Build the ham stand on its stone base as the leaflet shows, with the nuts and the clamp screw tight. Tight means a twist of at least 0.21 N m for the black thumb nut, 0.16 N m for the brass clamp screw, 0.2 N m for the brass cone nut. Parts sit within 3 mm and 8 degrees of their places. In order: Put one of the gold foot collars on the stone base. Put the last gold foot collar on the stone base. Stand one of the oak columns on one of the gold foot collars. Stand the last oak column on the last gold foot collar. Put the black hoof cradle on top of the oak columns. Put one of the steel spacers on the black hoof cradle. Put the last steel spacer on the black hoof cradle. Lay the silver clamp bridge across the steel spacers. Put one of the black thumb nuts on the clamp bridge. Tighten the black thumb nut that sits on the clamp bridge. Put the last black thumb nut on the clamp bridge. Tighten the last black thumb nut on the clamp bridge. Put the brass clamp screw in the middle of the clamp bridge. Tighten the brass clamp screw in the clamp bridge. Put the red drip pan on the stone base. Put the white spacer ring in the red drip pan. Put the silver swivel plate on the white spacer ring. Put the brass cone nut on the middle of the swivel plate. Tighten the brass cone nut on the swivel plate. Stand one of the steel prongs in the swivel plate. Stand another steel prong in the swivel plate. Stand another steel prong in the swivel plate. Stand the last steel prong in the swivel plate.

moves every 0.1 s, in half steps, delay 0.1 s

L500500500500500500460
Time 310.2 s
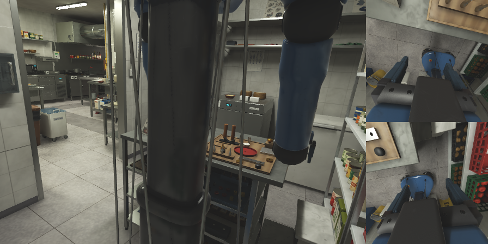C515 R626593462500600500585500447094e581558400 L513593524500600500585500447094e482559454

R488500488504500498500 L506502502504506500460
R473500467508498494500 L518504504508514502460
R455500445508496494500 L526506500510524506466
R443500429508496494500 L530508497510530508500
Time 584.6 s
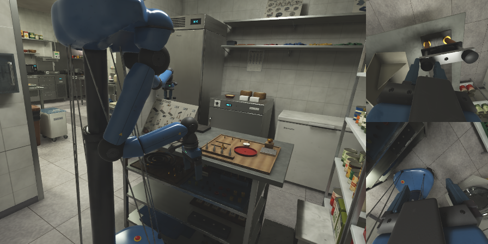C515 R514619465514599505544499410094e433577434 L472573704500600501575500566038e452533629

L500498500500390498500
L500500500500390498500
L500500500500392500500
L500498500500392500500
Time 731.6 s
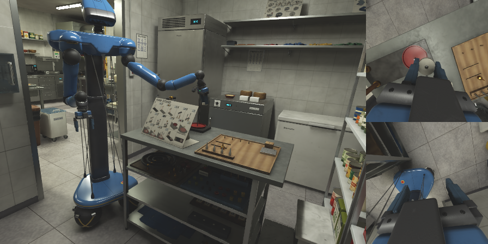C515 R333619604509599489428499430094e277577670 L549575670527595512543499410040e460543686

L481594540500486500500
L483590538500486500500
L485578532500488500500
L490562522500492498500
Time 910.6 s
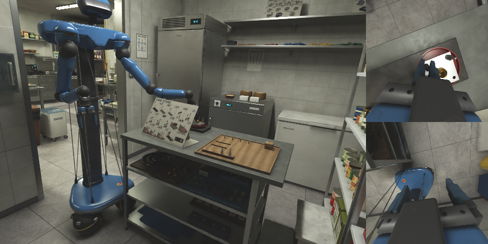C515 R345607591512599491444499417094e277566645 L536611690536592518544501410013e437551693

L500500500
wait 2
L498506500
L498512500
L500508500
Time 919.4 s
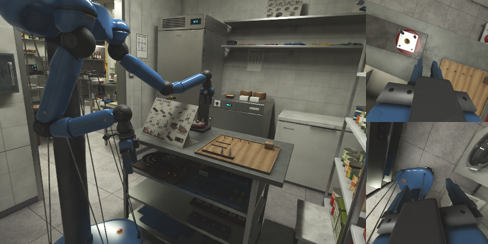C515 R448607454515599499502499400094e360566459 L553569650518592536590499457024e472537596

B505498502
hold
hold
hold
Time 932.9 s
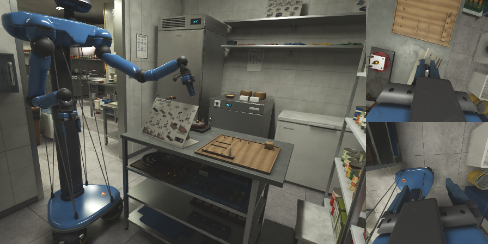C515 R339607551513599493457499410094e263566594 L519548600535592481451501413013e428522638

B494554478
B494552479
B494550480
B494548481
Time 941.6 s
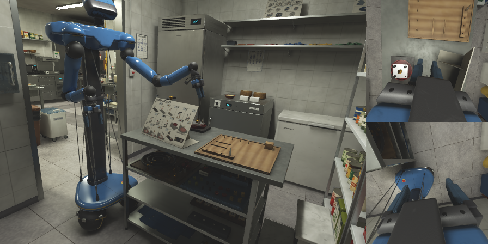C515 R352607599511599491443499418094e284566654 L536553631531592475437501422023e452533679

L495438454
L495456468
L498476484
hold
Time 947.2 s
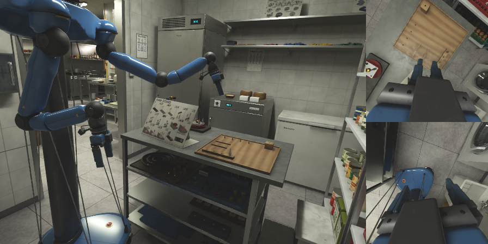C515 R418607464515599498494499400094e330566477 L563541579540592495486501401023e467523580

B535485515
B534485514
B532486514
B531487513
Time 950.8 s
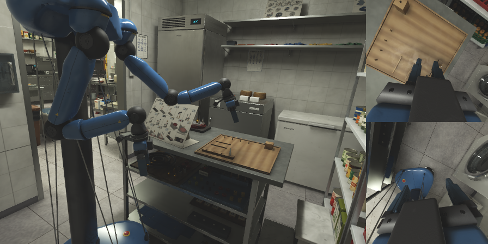C515 R462607451515599500505499400094e375566453 L582579552539592491477500403029e483546559

L477580438500512500500
L479578442500512498500
L479576446498512498500
L483566456498508500500
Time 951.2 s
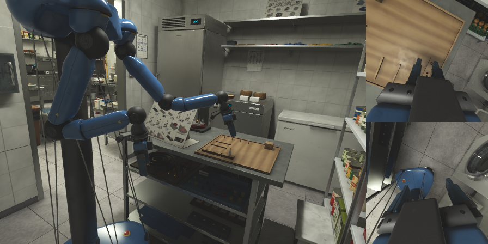C515 R462607451515599500505499400094e375566453 L577597539539591488468501405029e476553554

L487554470500506500500
L492540482
L496528494
hold
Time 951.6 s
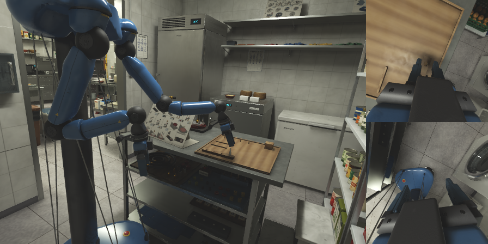C515 R462607451515599500505499400094e375566453 L575608533538591486465500406029e473555552

L500504500
hold
hold
hold
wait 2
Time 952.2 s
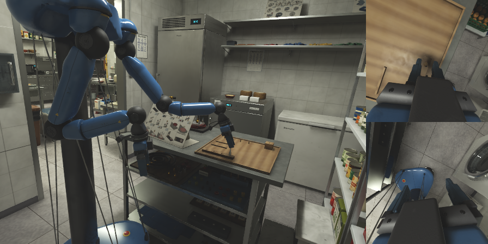C515 R462607451515599500505499400094e375566453 L575610533538591486465500406029e473555552

L498516500
L498534500
L500540500
L500538500
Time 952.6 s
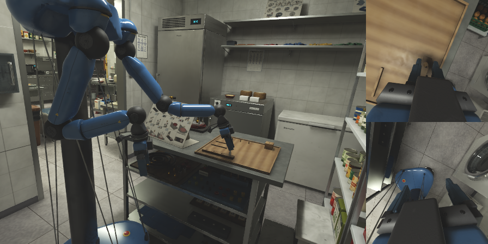C515 R462607451515599500505499400094e375566453 L575614533538591486465500406029e473555552

L500534500
L500530500
L500516500
hold
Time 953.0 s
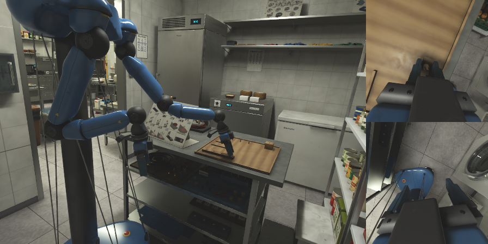C515 R462607451515599500505499400094e375566453 L575622533538591486465500407029e474554552

hold
L498500500500500500470
hold
hold
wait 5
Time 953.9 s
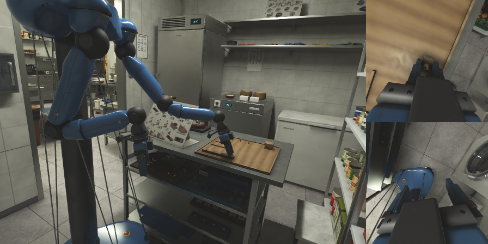C515 R462607451515599500505499400094e375566453 L575622533538591486465500407029e474554552

hold
hold
hold
hold
L502470502
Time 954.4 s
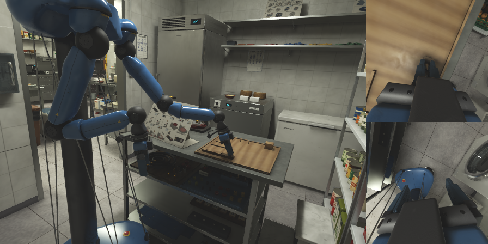C515 R462607451515599500505499400094e375566453 L575622533538591486465500407013e474554552

L504442510
L507432540500494500500
L513434570500488500500
L518436586500486500500
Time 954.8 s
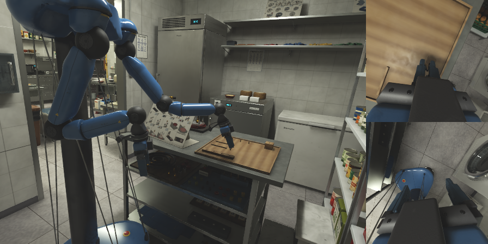C515 R462607451515599500505499400094e375566453 L576610539539591487468500405013e473555553

L520436590500486500500
L520438588500486500500
L518438586500484502500
L518436586500484500500
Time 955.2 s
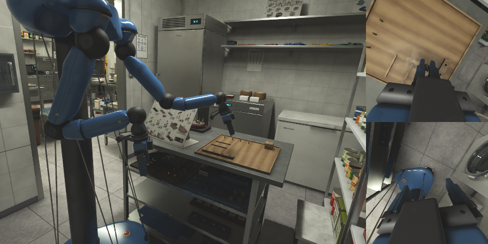C515 R462607451515599500505499400094e375566453 L580596558540591491478500402013e477553560

L518436586500486500500
L518438588502486500500
L518438588502486500500
L518438588500486500500
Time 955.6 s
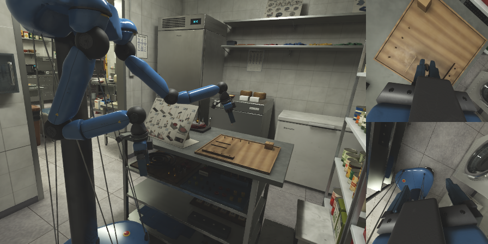C515 R462607451515599500505499400094e375566453 L584582578541591496489500401013e483546568

L518436586500486500500
L518436586500484500500
L516440582502486500500
L515450568502488500500
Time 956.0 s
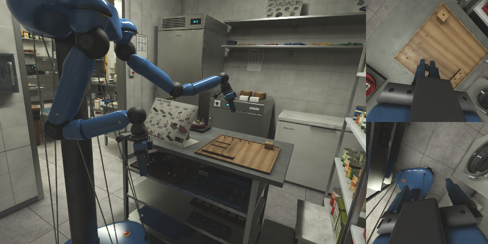C515 R462607451515599500505499400094e375566453 L589569597541591500500500400013e489537577

L511462550500490500500
L506478526
hold
L500500500
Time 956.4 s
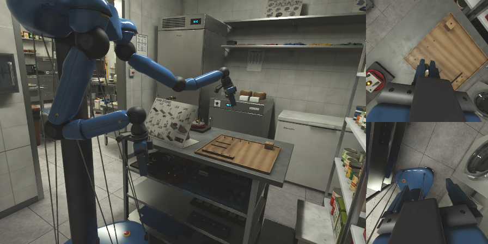C515 R462607451515599500505499400094e375566453 L591562606540591503506500400013e493529582

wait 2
B497502499
B492505498
B485508497
B479511496
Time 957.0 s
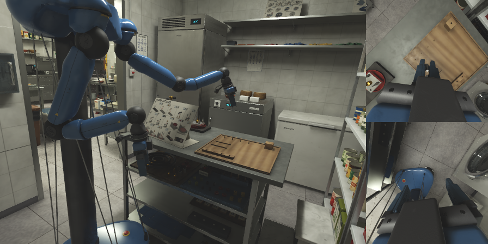C515 R461608451514599500505499400094e373566454 L590563606540592503505501400013e492529583

B474515495
B470518494
B465520493
B461522492
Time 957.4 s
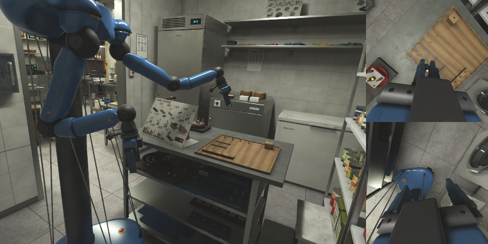C515 R448607457515599500503499400094e362566461 L580562610541591502504501400013e482529588

B457524491
B454526490
B452527490
B451528490
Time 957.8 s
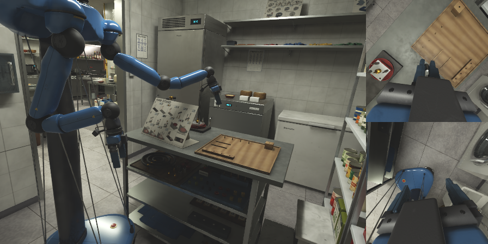C515 R429607467515599499501499400094e342566473 L565562616540591501501500400013e466529597

B450529489
B450529489
B450528489
B451528490
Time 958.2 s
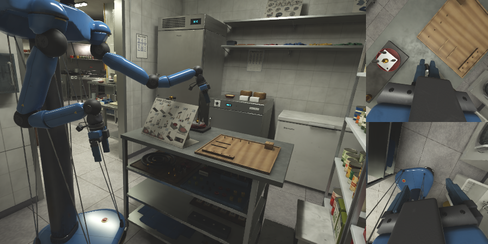C515 R405607479515599499497499400094e319566488 L546562624541591499498500400013e447529608

B453527490
B456525491
B459523491
L502500498 B463521492
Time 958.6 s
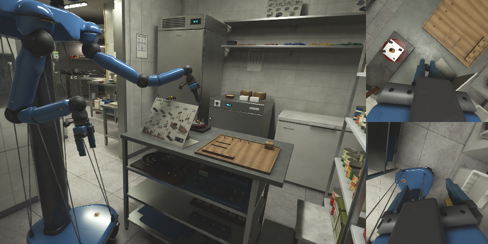C515 R384607491515599498494499400094e298566502 L529562632541591498495500400013e429529618

B468519493
B472516494
B477513495
B483509497
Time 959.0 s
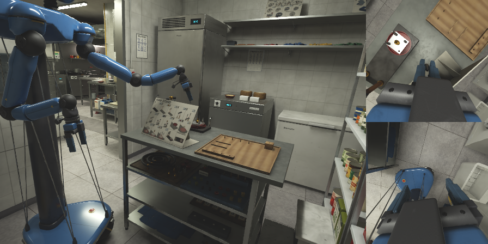C515 R369607500515599498492499400094e284566513 L517562637541591497493500400013e417529627

B489506498
B495503499
B498505498
B499511495
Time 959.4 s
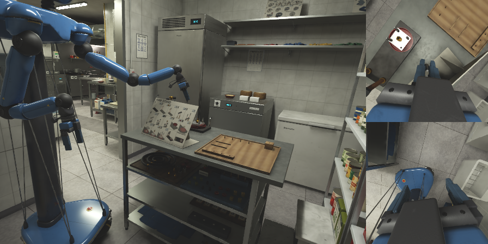C515 R364607504515599498491499400094e278566517 L513562640541591497492500400013e413529630

B498521490
B496531486
B495539483
B495544481
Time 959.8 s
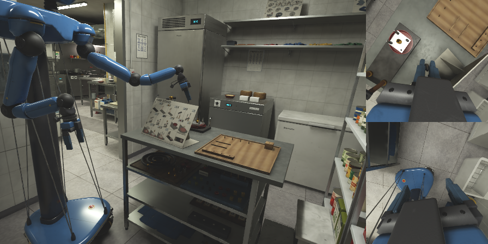C515 R363608509514599498489500401094e277566527 L516562641540591496489501401013e415529635

B495547480
B494546480
B495544480
B496539482
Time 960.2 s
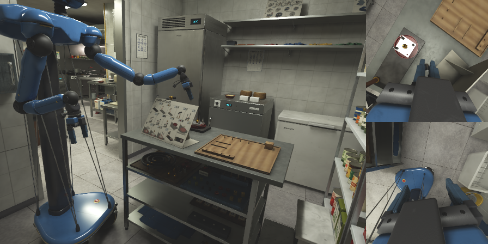C515 R360607528514599496483499402094e276566549 L521562651540591493483500401013e420529649

B497533485
B497525489
B498515493
hold
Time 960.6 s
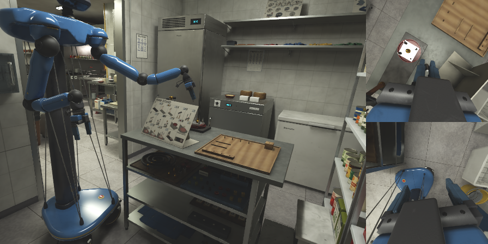C515 R359607540514599495478499402094e276566565 L525562655540591491478500402013e425529658

hold
B500501500
B499502499
B499503499
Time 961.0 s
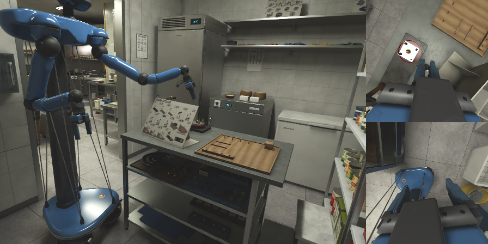C515 R359607541514599496478499403094e276566567 L526562654540591492478501402013e425529659

B499505498
B499506498
B499506498
B500506497
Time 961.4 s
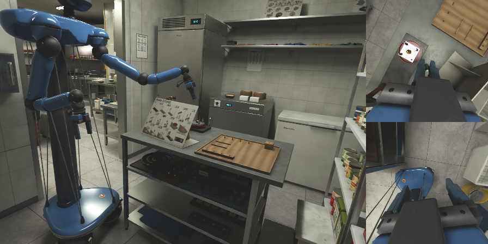C515 R359607543514599495477499403094e276566569 L526562656540591491477500403013e426529660

B500507496
B499508496
B499509496
B499509496
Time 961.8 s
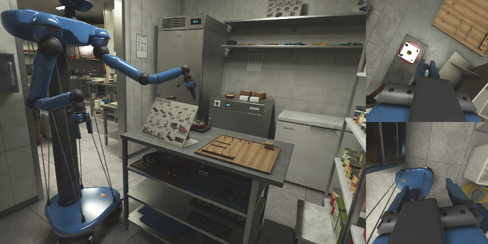C515 R359607545514599496476499403094e276566572 L527562656540591491476501403013e427529662

B498509496
B498510496
B499510496
B499510495
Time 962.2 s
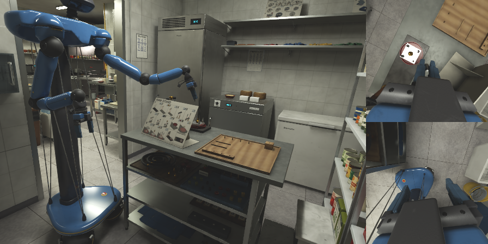C515 R359607549514599495475499403094e276566577 L528562658539591490475500403013e428529665

B499510495
B499511495
B499511496
B498511496
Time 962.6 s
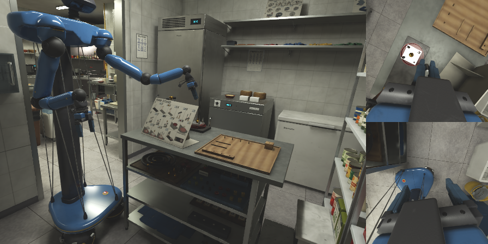C515 R359607553514599495473499404094e277566582 L530562659539591490474500403013e430529668

B498510495
B499510495
B499509496
B499509496
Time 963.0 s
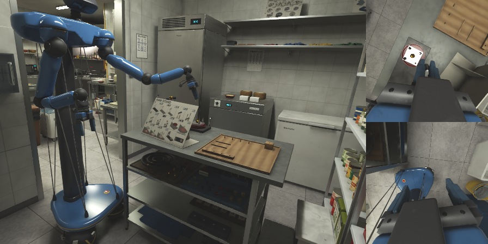C515 R358607557514599495472499404094e277566587 L531562661539591489472500404013e431529671

B499509496
B499508496
B499507497
B499507497
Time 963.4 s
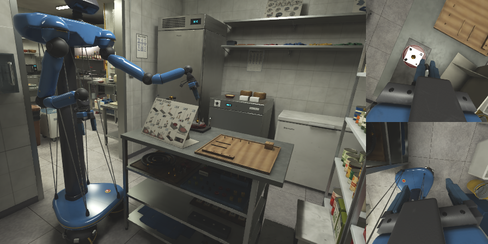C515 R359607560514599495471499404094e278566591 L533562662539591489471500404013e433529673

B499507497
B499505498
B499504498
B500504498
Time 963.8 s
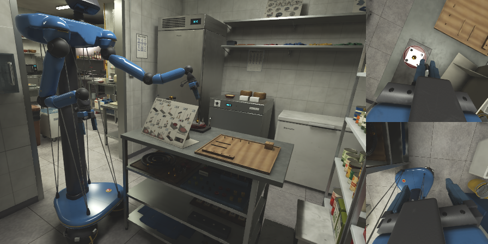C515 R359607562514599495470499405094e278566594 L533562663539591488471500404013e433529675

hold
B500502500
hold
hold
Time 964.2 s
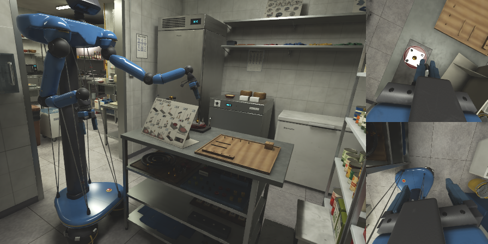C515 R359607563514599495470499405094e278566596 L534562663539591488470500405013e434529676

hold
hold
hold
hold
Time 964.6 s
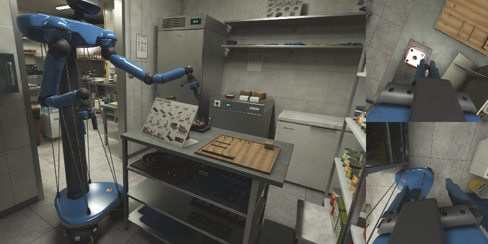C515 R359607563514599495470499405094e278566596 L534562663539591488470500405013e434529676

hold
hold
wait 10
L496524506500496500500
L494552514500492500500
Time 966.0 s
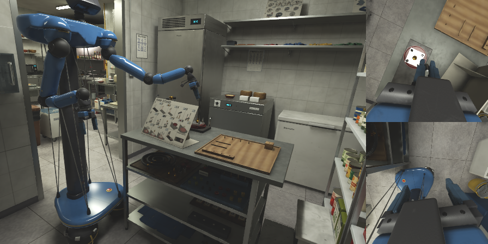C515 R359607563514599495470499405094e278566596 L534562663539591488470500405013e434529676

L490574522500490500500
L490586526500488500500
L488594526500488500500
L488592526500488500500
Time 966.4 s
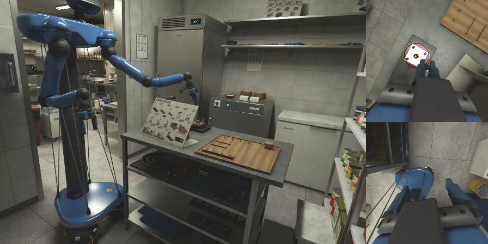C515 R359607563514599495470499405094e278566596 L532577668539592491477500403013e430535677

L488588524500488498500
L490584522500490498500
L490570518500492500500
L492554514500494500500
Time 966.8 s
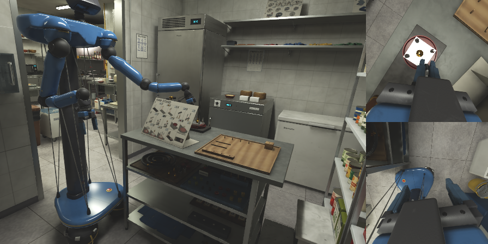C515 R359607563514599495470499405094e278566596 L530597673540591494486500401013e426541679

L496540508
L498526502
L498510500
L498502500
